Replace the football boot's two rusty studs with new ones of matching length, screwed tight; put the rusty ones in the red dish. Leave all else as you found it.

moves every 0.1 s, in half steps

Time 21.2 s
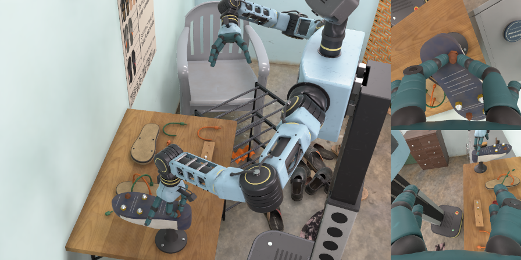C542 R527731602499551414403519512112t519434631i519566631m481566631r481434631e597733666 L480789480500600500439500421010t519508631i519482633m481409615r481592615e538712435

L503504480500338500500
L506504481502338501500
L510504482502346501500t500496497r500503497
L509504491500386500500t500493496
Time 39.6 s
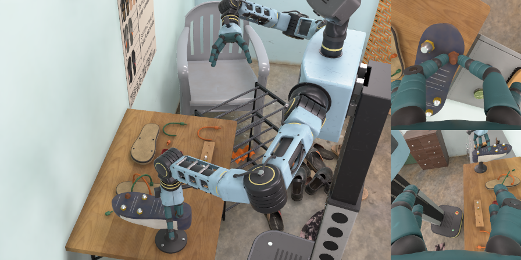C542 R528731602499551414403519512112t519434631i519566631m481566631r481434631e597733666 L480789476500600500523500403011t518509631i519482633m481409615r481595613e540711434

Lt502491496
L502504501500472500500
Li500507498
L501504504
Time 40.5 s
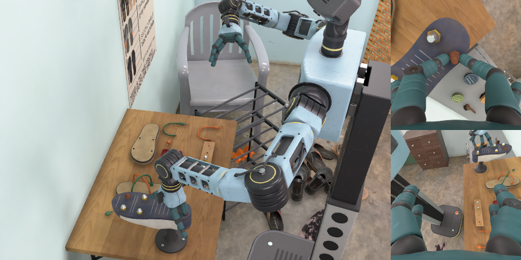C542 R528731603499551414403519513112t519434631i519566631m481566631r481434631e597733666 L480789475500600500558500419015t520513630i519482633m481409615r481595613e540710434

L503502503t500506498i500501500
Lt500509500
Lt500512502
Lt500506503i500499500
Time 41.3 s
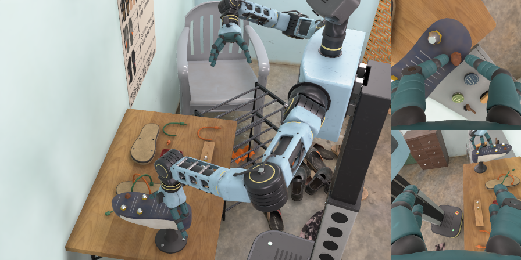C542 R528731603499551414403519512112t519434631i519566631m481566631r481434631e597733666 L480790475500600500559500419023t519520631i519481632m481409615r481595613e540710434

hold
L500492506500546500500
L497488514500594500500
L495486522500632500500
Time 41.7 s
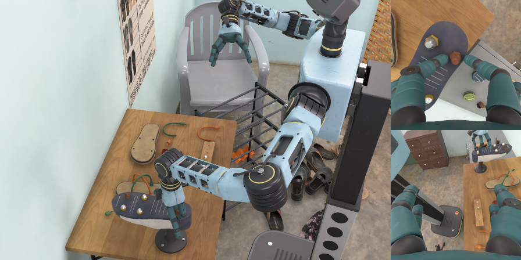C542 R528731603499551414403519512112t519434631i519566631m481566631r481434631e597733666 L480789477500600500533500406023t518520631i519480632m481409615r481595613e540711434

L498490525500646500500
L504492525500650500500
L509496524500650500500
L516498522500652500500
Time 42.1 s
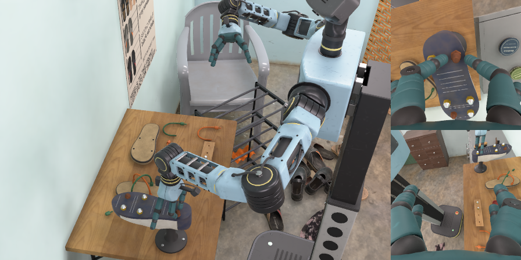C542 R528731603499551414403519512112t519434631i519566631m481566631r481434631e597733666 L480788480500600500452500412023t518520631i519480632m481409615r481595613e539713435

L519498519500652500500
L523498514500652500500
L524498510500652500500
L526498504500650500500
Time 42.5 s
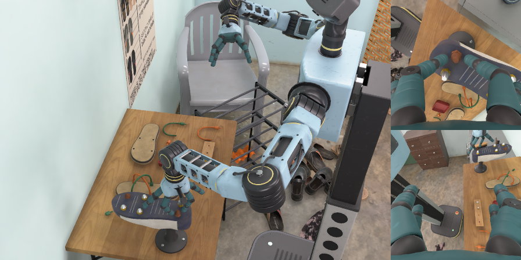C542 R528731603499551414403519512112t519434631i519566631m481566631r481434631e597733666 L483787483500600500402500478023t518520631i519480632m481409615r481595613e539712435

L527500501500650500500
L527500494500652500500
L524498491500652500500
L521498486500652500500
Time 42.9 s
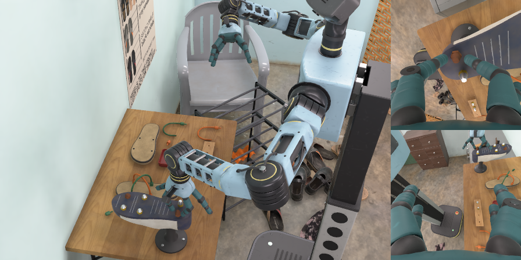C542 R528731603499551414403519512112t519434631i519566631m481566631r481434631e597733666 L486788482500600500413500549023t518520631i519480632m481409615r481595613e541708434

L518498483500652500500
L515500480500652500500
L510498476500652500500
L506498477500650500500e508490496
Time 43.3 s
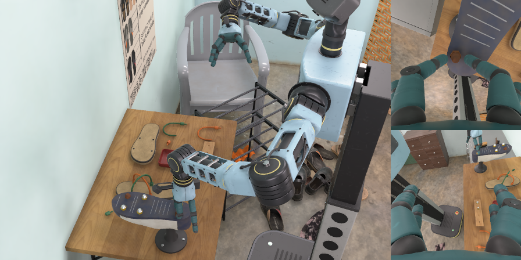C542 R528731603499551414403519512112t519434631i519566631m481566631r481434631e597733666 L489788479500600500490500599023t518520631i519480632m481409615r481595613e543704433

L500498475500650500500
L495498477500652500500
L490500480500652500500
L487500483500652500500
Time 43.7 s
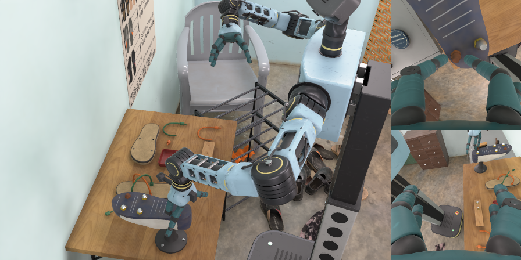C542 R528731603499551414403519512112t519434631i519566631m481566631r481434631e597733666 L488788475500600500560500580023t518520631i519480632m481409615r481595613e544702433

L482502485500652500500
L480508489500652500500
L480512496500644500500
L485510499499604502500
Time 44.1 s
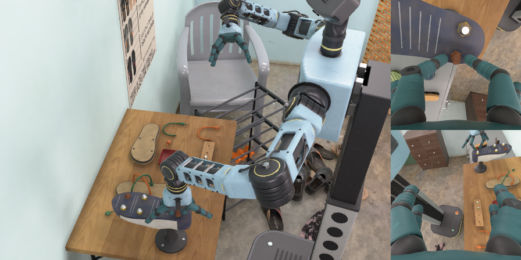C542 R528731603499551414403519513112t519434631i519566631m481566631r481434631e597733666 L484789473500600500600500501023t518520631i519480632m481409615r481595613e543705433

L494506500499560502500
hold
hold
hold
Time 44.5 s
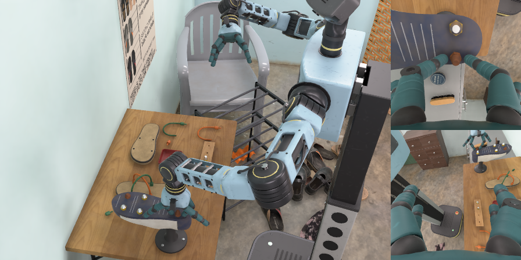C542 R528731603499551414403519512112t519434631i519566631m481566631r481434631e597733666 L483790473500600500599500483023t518520631i519480632m481409615r481595613e542706433

L502498501
hold
Lt500492500i500506499
hold
Lt500492500i500506499
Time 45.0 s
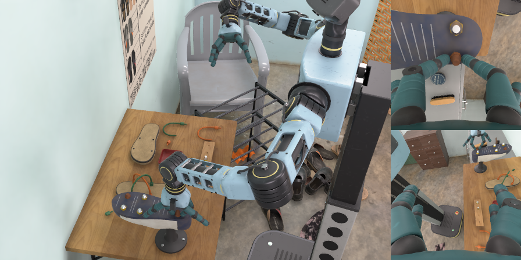C542 R528731603499551414403519512112t519434631i519566631m481566631r481434631e597733666 L483790473500600500599500483016t518515632i519484631m481409615r481595613e542706433

Lt500491499i500506499
Lt500490498
Lt500490498
Li500507498
hold
Li500508498
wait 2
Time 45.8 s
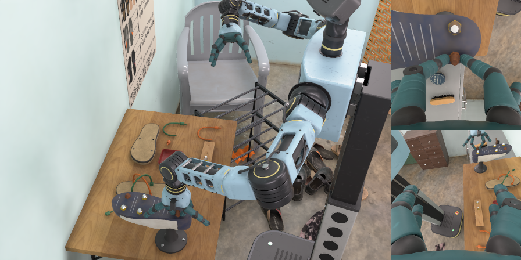C542 R528731603499551414403519512112t519434631i519566631m481566631r481434631e597733666 L484789473500600500599500483014t518513633i519483632m481409615r481595613e542706433

L508500501500450500500
L516500501500402500500
L522500505500364500500
L522500509500350500500
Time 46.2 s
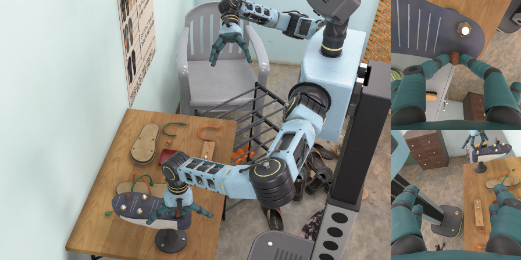C542 R528731603499551414403519512112t519434631i519566631m481566631r481434631e597733666 L486789474500600500597500523014t518513633i519483632m481409615r481595613e543704433

L521500513500346500500
L518500516500344500500
L515500520500342500500
L510500522500342500500
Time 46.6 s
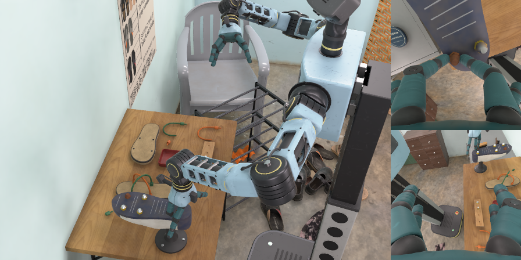C542 R528731603499551414403519512112t519434631i519566631m481566631r481434631e597733666 L488789476500600500556500583014t518513633i519483632m481409615r481595613e543703433

L505500523500342500500
L501500523500344500500
L495500522500344500500
L492500518500344500500
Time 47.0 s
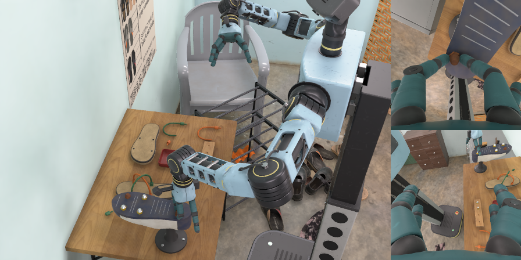C542 R528731603499551414403519513112t519434631i519566631m481566631r481434631e597733666 L488789480500600500473500596014t518513633i519483632m481409615r481595613e542706433

L486500516500344500500
L483500513500344500500
L482500509500344500500
L480500504500344500500
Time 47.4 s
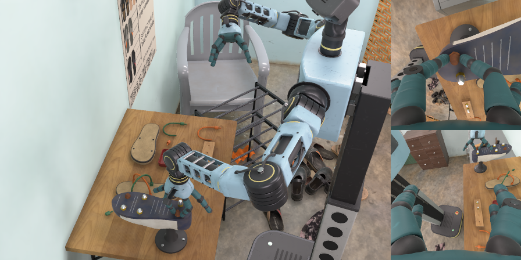C542 R528731603499551414403519513112t519434631i519566631m481566631r481434631e597733666 L486789483500600500409500541014t518513633i519483632m481409615r481595613e540710434

L481500500500344500500
L481500494500344500500
L482500490500344500500
L486500485500344500500
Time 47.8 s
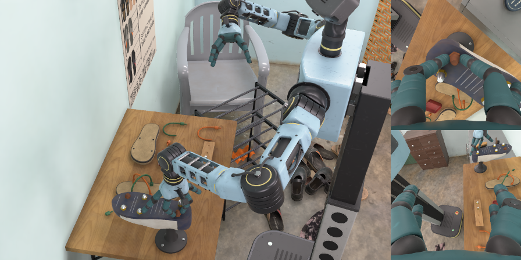C542 R528731603499551414403519512112t519434631i519566631m481566631r481434631e597733666 L482789482500600500410500457014t518513633i519483632m481409615r481595613e539713435

L489500482500344500500
L494500479500344500500
L499498478500344500500
L503498480500352500500
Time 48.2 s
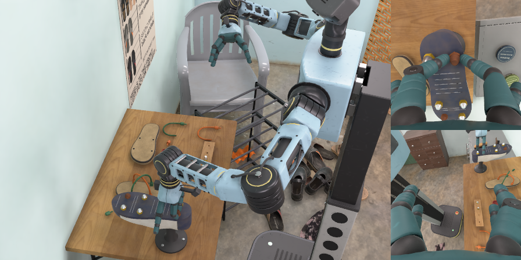C542 R528731602499551414403519512112t519434631i519566631m481566631r481434631e597733666 L479789478500600500485500401014t518513633i519483632m481409615r481595613e539713435

L504498487500392500500
hold
hold
L501500503499492502500
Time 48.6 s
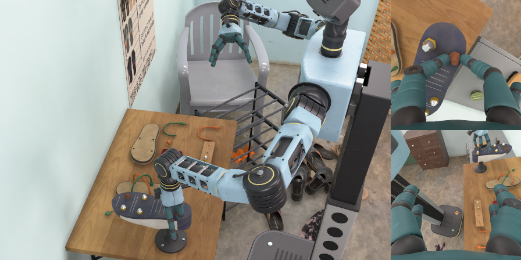C542 R528731602499551414403519512112t519434631i519566631m481566631r481434631e597733666 L480789476500600500531500405014t518513633i519483632m481409615r481595613e540712435

hold
hold
hold
L503478503t500495498i500503499m500537516r500460519
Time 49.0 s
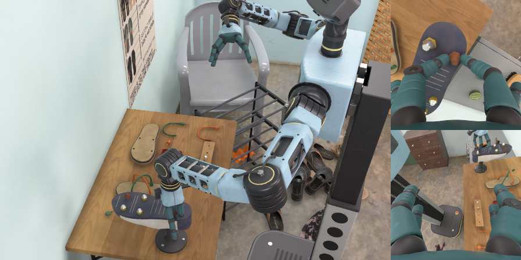C542 R528731602499551414403519512112t519434631i519566631m481566631r481434631e597733666 L480789476500600500532500405014t518513633i519483632m481409615r481595613e540712435

L503460505500508500500r500459519
L501460511500548500500
L500474519500594500500m500520504r500481504
L503488522500628500500m500514501r500487501
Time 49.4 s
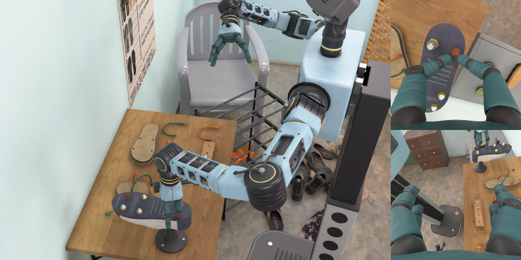C542 R528731603499551414403519513112t519434631i519566631m481566631r481434631e597733666 L479784478500600500512500401007t518509631i519486631m481444631r481556631e540710435

L507496523500644500500m500512500r500489500
L511498523500650500500m500511500r500489500
L516498520500652500500m500512500r500490500
L520498517500652500500m500512500r500489500
